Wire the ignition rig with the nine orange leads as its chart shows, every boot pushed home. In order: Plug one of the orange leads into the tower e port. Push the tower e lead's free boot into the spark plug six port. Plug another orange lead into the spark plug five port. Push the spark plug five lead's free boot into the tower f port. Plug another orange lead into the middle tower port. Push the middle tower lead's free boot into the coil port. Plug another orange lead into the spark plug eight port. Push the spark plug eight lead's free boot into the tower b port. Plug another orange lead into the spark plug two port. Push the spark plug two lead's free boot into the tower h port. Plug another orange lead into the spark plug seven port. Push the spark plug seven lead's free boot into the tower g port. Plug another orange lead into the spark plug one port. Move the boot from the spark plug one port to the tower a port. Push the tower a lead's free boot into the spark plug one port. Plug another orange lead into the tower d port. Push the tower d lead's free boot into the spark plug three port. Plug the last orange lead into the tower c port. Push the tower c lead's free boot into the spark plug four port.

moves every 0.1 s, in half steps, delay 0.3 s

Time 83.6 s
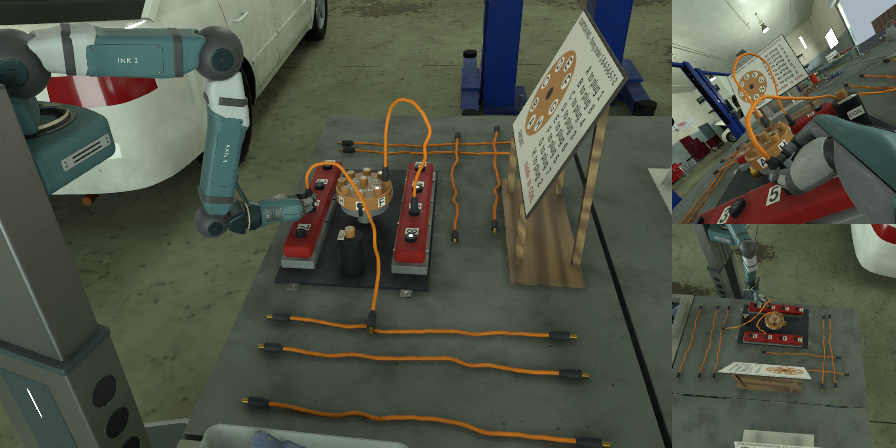C533 R473681554550523584587495450003t514534624i516558625m507545563e441587531

R499500499
R497502497
R497502500
hold
R500504500t506531486i506469483
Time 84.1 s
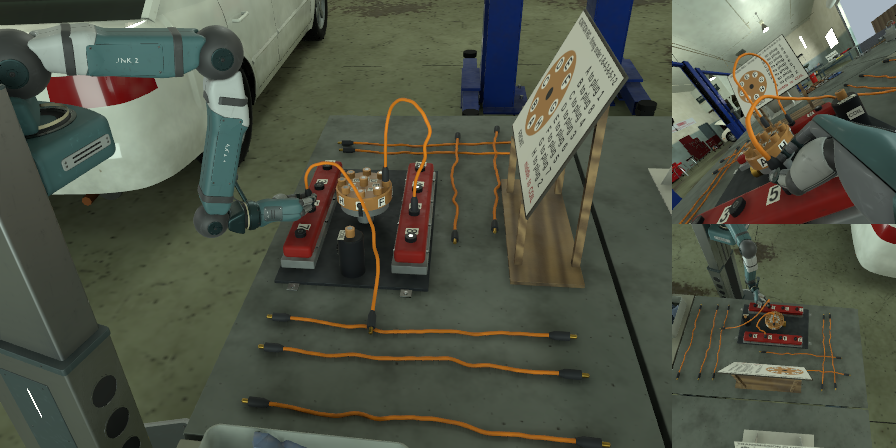C533 R473681554550523584587495450003t514534624i516558625m507545563e441587531

hold
hold
hold
R496500499
R494500500
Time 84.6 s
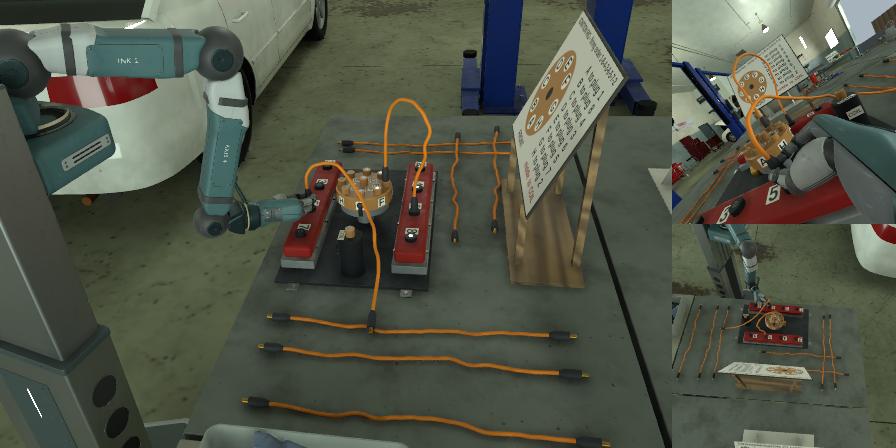C533 R473681554550523584586495450003t515534624i516558625m507545563e441587531

R496500502
R496498502
hold
R500500500
R501504501
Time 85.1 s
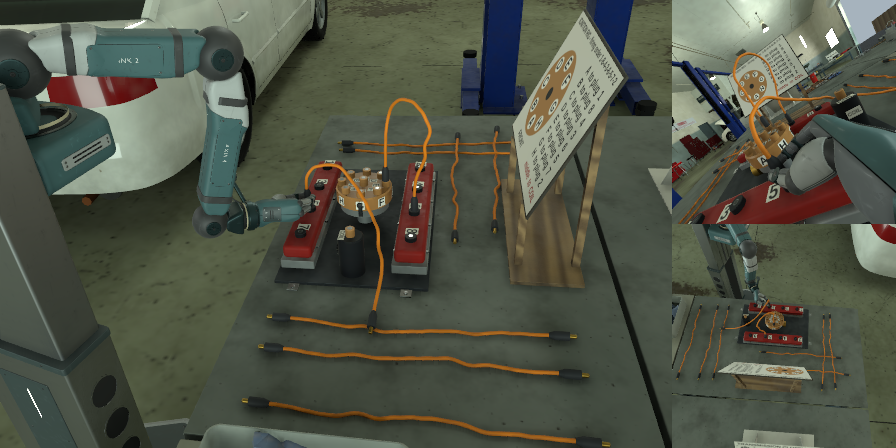C533 R472681554549524584587496450003t515534624i516558625m507545563e441587531

hold
R500504500
R500506500
hold
hold
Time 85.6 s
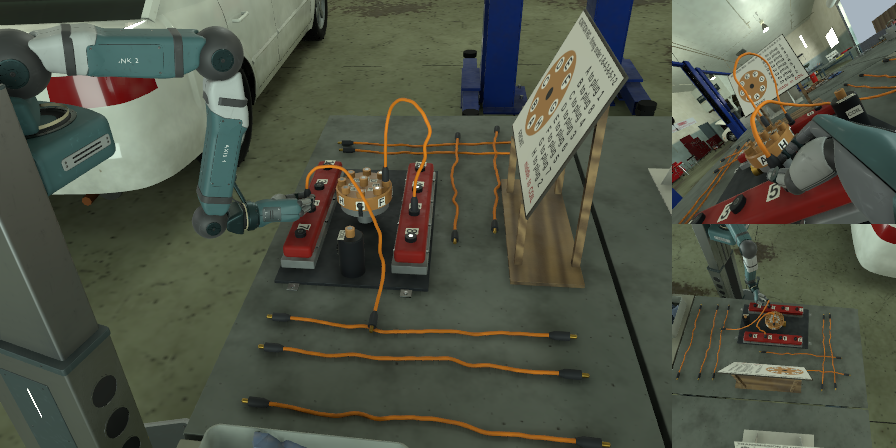C533 R472681554549523584587496450003t517533624i516558625m507545563e440587531

R499502501
R499500504
R500502503
hold
R500504500
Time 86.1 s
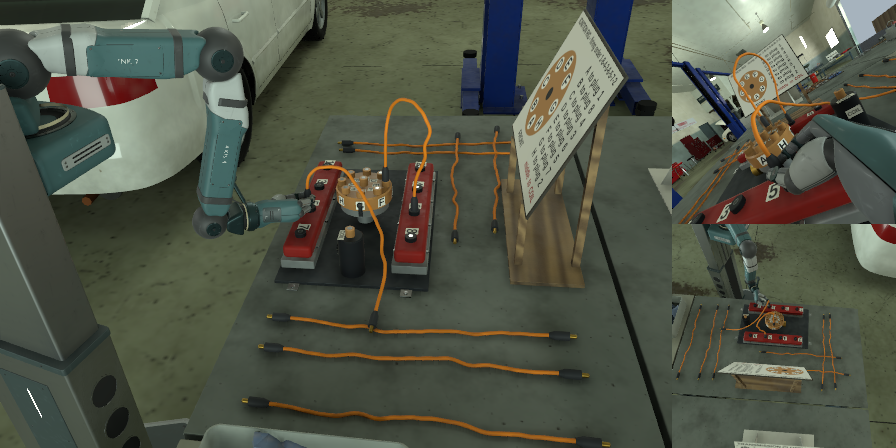C533 R472681554549523584587495450003t518533624i516558625m507545563e440588531

Rt501531486i506469484
hold
R499502504
hold
R501502501
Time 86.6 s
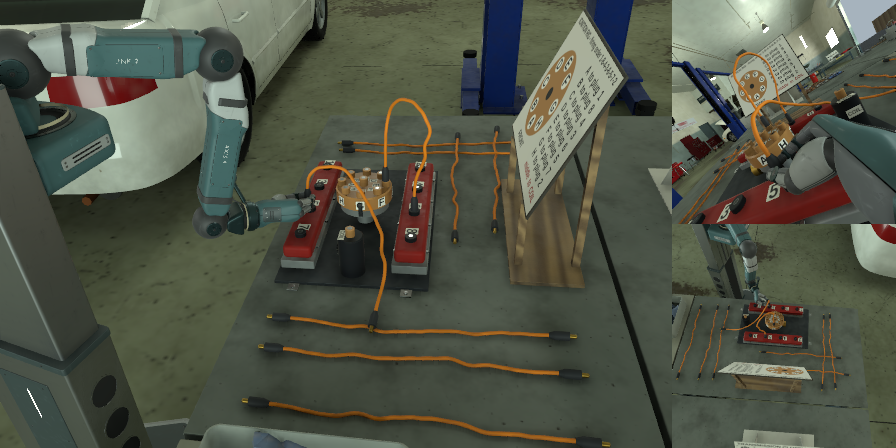C533 R472682554549523584587495450003t518533624i516558625m507545563e440588532

R501504501
R501506501
hold
hold
R502502504
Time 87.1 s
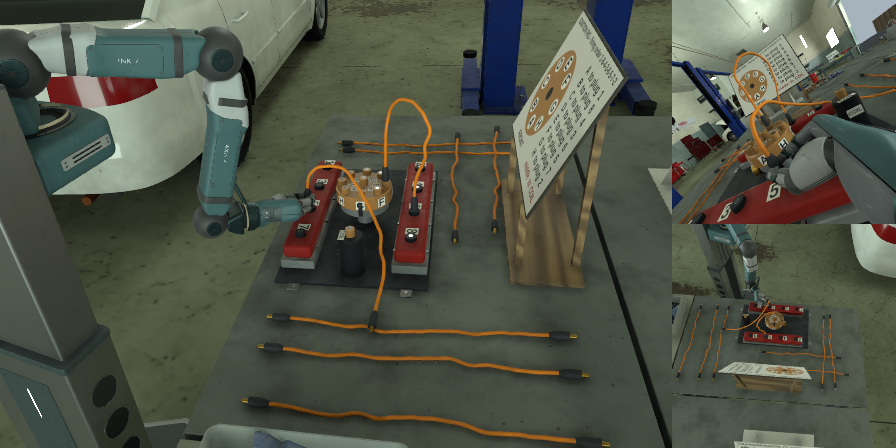C533 R472682554549523584587495451003t518533624i516558625m507545563e440587532

Rt500531485
R500504503
R500504500500500500500
R500506500
hold
